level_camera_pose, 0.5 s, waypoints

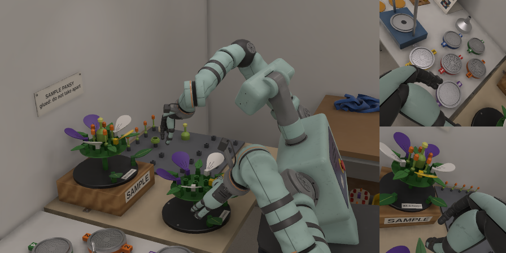R -94 664 1406, -25 96 -13, -41 2 91, 15, tips 13 20 105, 13 59 105, 6 36 62. L 25 642 1040, -17 48 86, 64 -62 46, 81, tips 13 10 103, 18 -89 104, 3 -89 105. Base. Camera 1680, -1 41 91, 100 3 0
R476666601475596487459502591015t500500500i500500500m500500500 L506661510483548586564438546081t500500500i500500500m500500500 B500500500

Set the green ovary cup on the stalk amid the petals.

R470663640490598484418501558030t500489500i500510500m500500499 L506660510483548586564438546081
